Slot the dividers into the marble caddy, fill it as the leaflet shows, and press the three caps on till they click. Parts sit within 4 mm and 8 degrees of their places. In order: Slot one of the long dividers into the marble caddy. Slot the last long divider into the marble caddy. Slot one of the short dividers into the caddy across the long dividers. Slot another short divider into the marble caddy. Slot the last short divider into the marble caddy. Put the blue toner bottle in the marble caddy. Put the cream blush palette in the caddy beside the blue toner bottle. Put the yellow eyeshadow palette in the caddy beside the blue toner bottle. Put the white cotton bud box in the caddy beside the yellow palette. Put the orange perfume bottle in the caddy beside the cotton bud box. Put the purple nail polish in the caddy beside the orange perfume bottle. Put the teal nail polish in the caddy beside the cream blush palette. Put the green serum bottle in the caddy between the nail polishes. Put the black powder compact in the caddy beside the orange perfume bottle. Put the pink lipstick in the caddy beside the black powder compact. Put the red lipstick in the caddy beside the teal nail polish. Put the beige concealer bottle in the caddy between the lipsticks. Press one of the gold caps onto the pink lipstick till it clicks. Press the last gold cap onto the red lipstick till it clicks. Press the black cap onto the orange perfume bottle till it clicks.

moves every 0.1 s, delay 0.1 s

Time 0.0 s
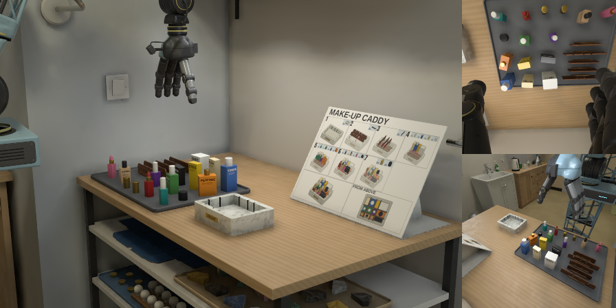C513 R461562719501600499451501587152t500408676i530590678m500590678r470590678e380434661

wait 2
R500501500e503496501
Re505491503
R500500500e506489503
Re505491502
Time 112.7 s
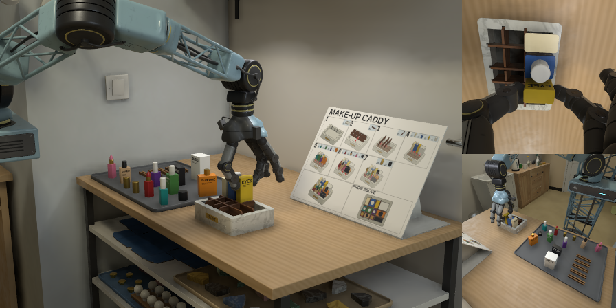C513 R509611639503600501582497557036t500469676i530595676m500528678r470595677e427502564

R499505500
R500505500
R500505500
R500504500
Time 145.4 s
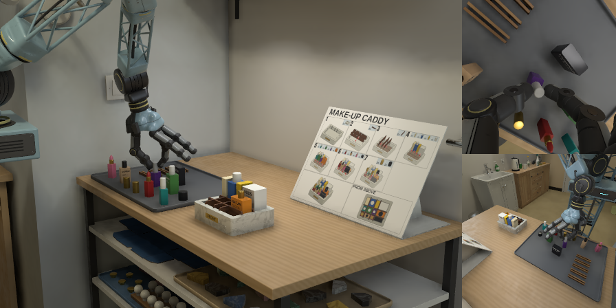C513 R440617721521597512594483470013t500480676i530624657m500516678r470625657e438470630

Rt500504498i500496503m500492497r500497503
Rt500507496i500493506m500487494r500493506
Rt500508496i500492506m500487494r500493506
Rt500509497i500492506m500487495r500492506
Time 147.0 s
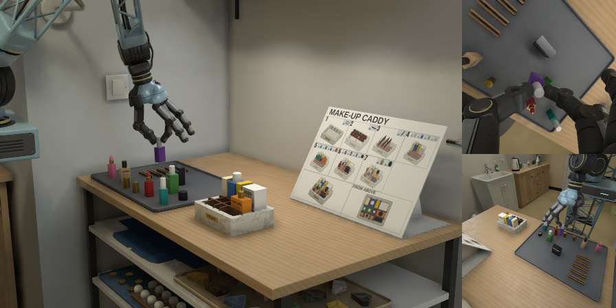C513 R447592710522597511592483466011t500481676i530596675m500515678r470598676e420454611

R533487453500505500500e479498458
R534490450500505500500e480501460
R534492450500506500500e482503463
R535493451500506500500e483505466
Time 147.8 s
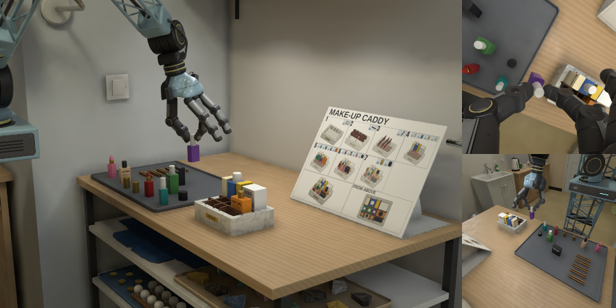C513 R477584666523597507585484450011t500481676i530596675m500515678r470598676e404458580

R535493451500506499500e489509476
R534495451499506499500e492511478
R534501451499505499500e497514480
R532511455500504499500e502517483
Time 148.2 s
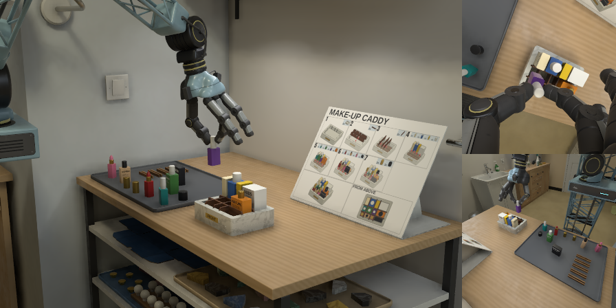C513 R492583644524597505581483443011t500481676i530596675m500515678r470598676e401463569

R525523463500504500500e508519487
R517531476499503500500e513518493
R509533489499502499500e514515498
R502530498e513511501
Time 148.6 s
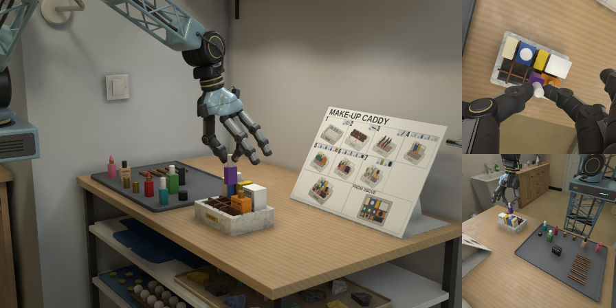C513 R500597632523597504578484439011t500481676i530596675m500515678r470598676e406472564

R499522501e509507501
R499513501
R499505501
hold
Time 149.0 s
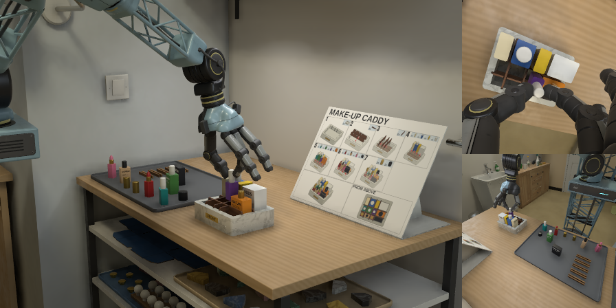C513 R500602633524597504578483440011t500481676i530596675m500515678r470598676e408474565

hold
hold
R500500500
R500501501501502502500
R501503502501503503500
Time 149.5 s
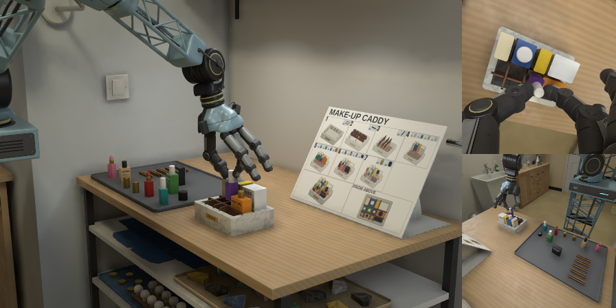C513 R499602633523597504577484439011t500481676i530596675m500515678r470598676e409475565

R501504501501502502500
R500505500
R499505500
R500505501
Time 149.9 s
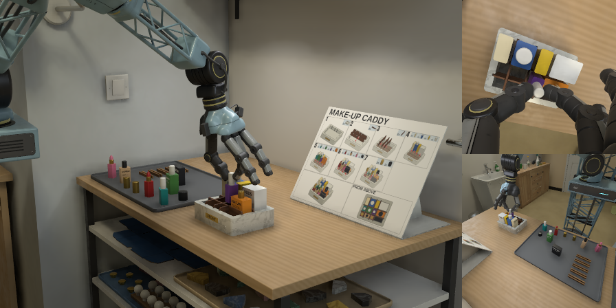C513 R500604633521598505576486437011t500481676i530596675m500515678r470598676e410476565

R500505501
R500505500
R499505500
R500505500
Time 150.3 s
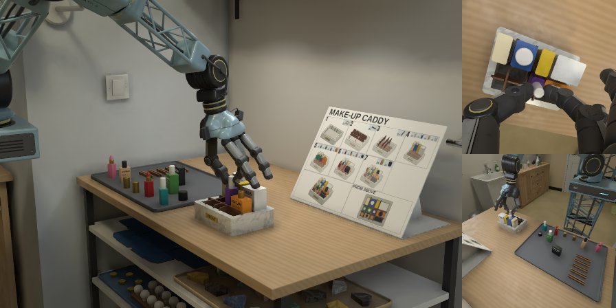C513 R500606633521598505576486437011t500481676i530596675m500515678r470598676e411477565

R500505500e503505499
R500505500e503505498
R499505500e502503499
R500504500e502502501
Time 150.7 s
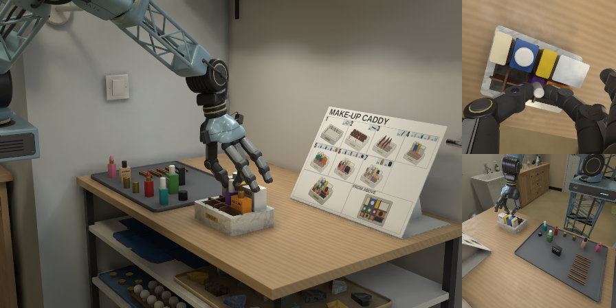C513 R500609633521598505576486437011t500481676i530596675m500515678r470598676e412479564

R500504500e503503501
R500505500e503503500
R500505500e503503500
R500505500e502503501
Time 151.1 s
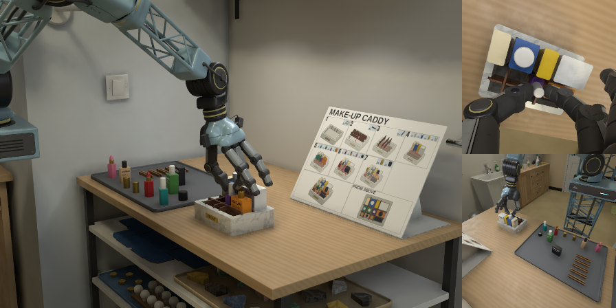C513 R500611633521598505576486437011t500481676i530596675m500515678r470598676e413480564

R499505500e502503501
R499504500
hold
hold
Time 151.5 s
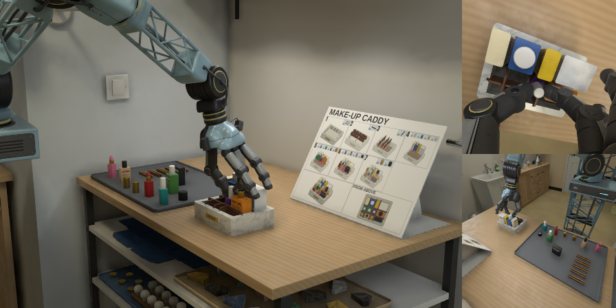C513 R500613633521598505576486437011t500481676i530596675m500515677r470598676e414481565

R500500500
hold
Rt500505498m500493497
Rt500501500m500499500
Rt500499500m500501500
hold
Rt500499500m500501500
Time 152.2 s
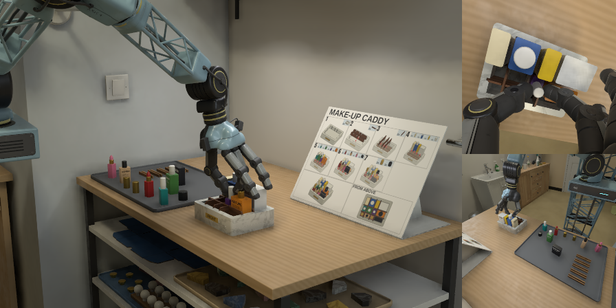C513 R500613633521598505576486437014t500479676i530596675m500516678r470598676e414481565

Rm500502500
Rt500497499m500504500
Rm500505500
hold
Rt500499500m500505501
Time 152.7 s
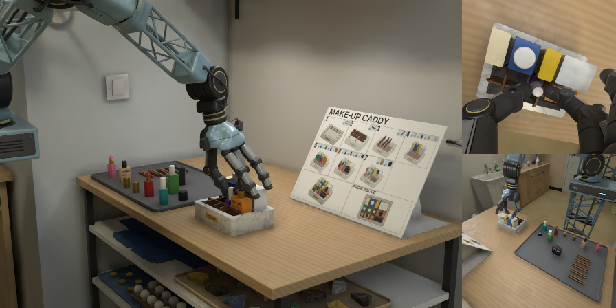C513 R500613633521598505576486437019t500476675i530596675m500519677r470598676e414481565

Rt500501500
hold
hold
R500492500t500499500i500511495m500505501r500510494
R498484501500498501500t500498500i500520489r500518489
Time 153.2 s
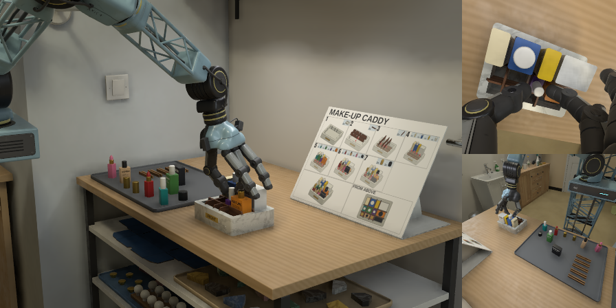C513 R500612633521598505576486437021t500477675i530596675m500521677r470598676e413480565

R491479507499486501500i500520488m500502500r500520487e490496493
R485479513499473501500i500516489r500516488e488503485
R480484516499465501500i500511491m500499500r500507494e490510483
R479490518499461502500i500508493m500499500r500505496e494516482
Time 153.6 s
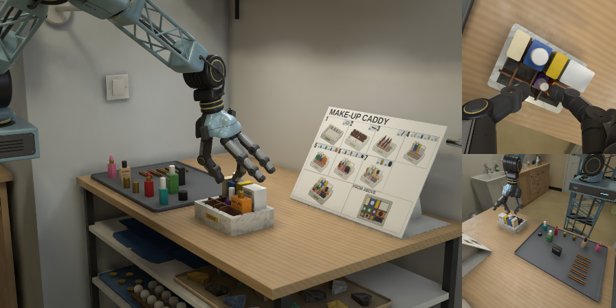C513 R495604637519598508591486460026t500475675i530618663m500524678r470618663e409480560

R479495519499459502500i500505496r500503497e499521484
R480496518499458501500e503522487
R481497517498457501500i500501499r500505496e506522489
R481498516498457501500r500507493e508522492
